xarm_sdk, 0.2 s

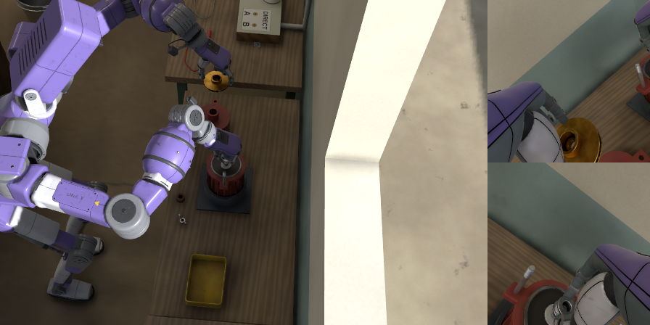R 602 -5 938, 0 0 -100, 100 0 0, 11, tips 16 28 124, 16 63 126, 7 45 63, -10 43 56. L 551 225 998, 1 0 -100, -98 17 -1, 47, tips 15 -5 124, 15 -89 126, 6 -46 62, -10 -43 56. Base. Camera 660 -949 2404, -1 54 -84, 100 7 4
right.set_servo_cartesian([602.3, -5.4, 937.9, -180.0, -0.2, 89.8])
right.set_gripper_position(95)
right.move_thumb(15.6, 28.1, 124.0)
right.move_index(16.0, 62.7, 125.6)
right.move_middle(6.7, 44.9, 63.0)
right.move_ring(-9.9, 42.6, 56.0)
left.set_servo_cartesian([551.5, 225.1, 997.6, -179.6, -0.1, -100.0])
left.set_gripper_position(414)
left.move_thumb(14.7, -5.2, 124.3)
left.move_index(14.7, -88.5, 125.5)
left.move_middle(6.1, -45.5, 62.3)
left.move_ring(-10.2, -42.8, 55.8)
base.move(0.0, 0.0, 0.0)

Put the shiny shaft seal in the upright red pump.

right.set_servo_cartesian([601.4, -5.8, 931.6, -180.0, -0.2, 89.8])
right.set_gripper_position(0)
right.move_thumb(17.0, 43.4, 119.6)
right.move_index(17.7, 47.4, 120.5)
right.move_middle(6.7, 45.0, 63.0)
right.move_ring(-9.9, 41.9, 56.5)
left.set_servo_cartesian([551.4, 225.1, 998.3, -179.6, -0.1, -100.0])
left.set_gripper_position(282)
left.move_thumb(16.0, -33.2, 121.3)
left.move_index(16.8, -60.6, 122.6)
left.move_middle(6.1, -45.5, 62.2)
left.move_ring(-10.2, -42.5, 55.8)
base.move(-0.1, -0.1, 0.0)
